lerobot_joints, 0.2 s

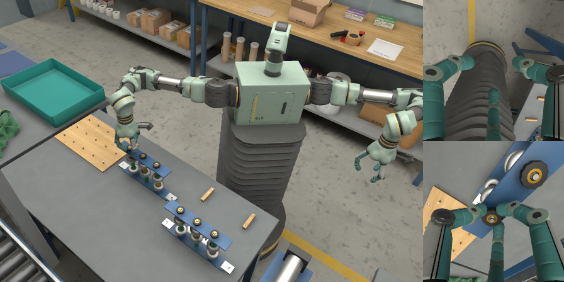R joints 104 124 -87 122 -139 135 161, 135 -576 167, 0 0 -100, 83 -56 0, 21, tips 0 -19 145, 15 5 144, -13 17 146. L joints 110 67 -93 123 -117 123 9, 377 330 237, 0 0 -100, 100 -9 0, 60, tips 0 37 146, 33 -19 146, -33 -19 147. Torso joints 351. Base. Camera 1083 -382 1136, -70 11 -70, 10 99 5
{"right_j1.pos": 103.6, "right_j2.pos": 123.9, "right_j3.pos": -86.7, "right_j4.pos": 121.9, "right_j5.pos": -138.9, "right_j6.pos": 134.9, "right_j7.pos": 161.4, "right_grip.pos": 15, "right_thumb_x.pos": 0.0, "right_thumb_y.pos": -18.9, "right_thumb_z.pos": 145.3, "right_index_x.pos": 14.8, "right_index_y.pos": 4.5, "right_index_z.pos": 144.3, "right_middle_x.pos": -13.3, "right_middle_y.pos": 17.3, "right_middle_z.pos": 145.8, "left_j1.pos": 110.3, "left_j2.pos": 67.4, "left_j3.pos": -92.7, "left_j4.pos": 123.0, "left_j5.pos": -117.4, "left_j6.pos": 122.9, "left_j7.pos": 8.6, "left_grip.pos": 42, "left_thumb_x.pos": 0.0, "left_thumb_y.pos": 37.5, "left_thumb_z.pos": 146.2, "left_index_x.pos": 32.8, "left_index_y.pos": -19.2, "left_index_z.pos": 146.3, "left_middle_x.pos": -33.0, "left_middle_y.pos": -18.7, "left_middle_z.pos": 146.8, "t1.pos": 350.9, "forward.pos": 0.0, "left.pos": 0.0, "turn_left.pos": 0.0}

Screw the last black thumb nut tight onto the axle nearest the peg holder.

{"right_j1.pos": 103.5, "right_j2.pos": 124.1, "right_j3.pos": -86.5, "right_j4.pos": 121.5, "right_j5.pos": -139.2, "right_j6.pos": 135.3, "right_j7.pos": 162.6, "right_grip.pos": 6, "right_thumb_x.pos": 0.0, "right_thumb_y.pos": -15.9, "right_thumb_z.pos": 144.3, "right_index_x.pos": 12.8, "right_index_y.pos": 2.5, "right_index_z.pos": 143.3, "right_middle_x.pos": -10.3, "right_middle_y.pos": 12.3, "right_middle_z.pos": 144.8, "left_j1.pos": 110.4, "left_j2.pos": 67.5, "left_j3.pos": -92.6, "left_j4.pos": 123.1, "left_j5.pos": -117.4, "left_j6.pos": 123.0, "left_j7.pos": 8.7, "left_grip.pos": 42, "left_thumb_x.pos": 0.0, "left_thumb_y.pos": 37.7, "left_thumb_z.pos": 146.3, "left_index_x.pos": 32.9, "left_index_y.pos": -19.4, "left_index_z.pos": 146.3, "left_middle_x.pos": -32.5, "left_middle_y.pos": -18.9, "left_middle_z.pos": 147.1, "t1.pos": 351.0, "forward.pos": 0.0, "left.pos": 0.0, "turn_left.pos": 0.0}
